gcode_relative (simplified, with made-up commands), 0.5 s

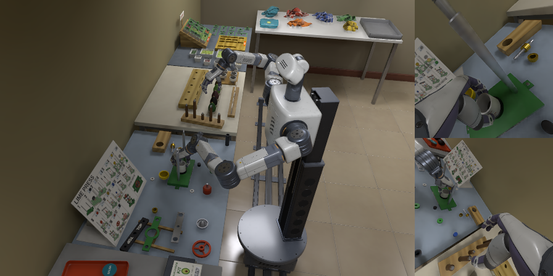R 376 -415 1102, 0 0 -100, 97 26 0, 69, tips 15 5 124, 23 88 125, 7 89 125, -10 40 66, -21 39 59. L 581 -78 828, 1 0 -100, -95 33 -1, 45, tips 15 -14 124, 24 -74 125, 7 -74 125, -10 -43 56, -22 -42 51. Base. Camera 594 1298 2088, -9 -78 -62, -99 10 2

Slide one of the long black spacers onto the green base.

T1 G91 G1 X0.0 Y0.0 Z0.0 A0.0 B0.0 C0.0 S69.1
T2 G91 G1 X-35.9 Y0.6 Z31.5 A-5.6 B2.1 C-2.2 S60.8
T2 M100 (thumb) 0.0 3.4 0.0
T2 M100 (index) -0.9 -9.5 0.0
T2 M100 (middle) 0.0 -7.9 0.1
T2 M100 (ring) 0.2 2.4 7.6
T2 M100 (little) 0.0 1.6 6.3
